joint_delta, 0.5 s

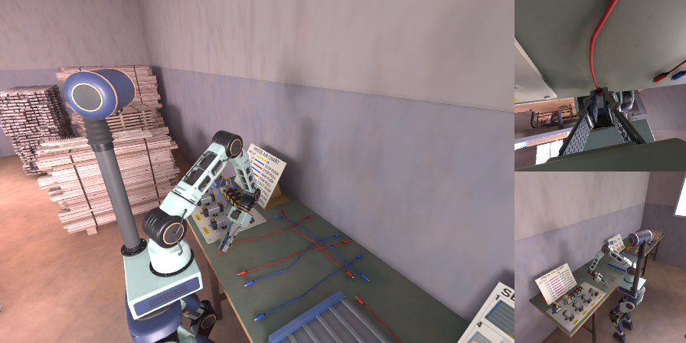R joints -20 51 6 105 -2 73 5, 265 115 33, -70 -29 -65, 38 -93 0, 12. Torso joints 368. Base. Camera -15 -695 818, 45 78 -43, 86 -50 -2

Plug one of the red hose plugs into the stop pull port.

R541351489517467546445488 B500500500
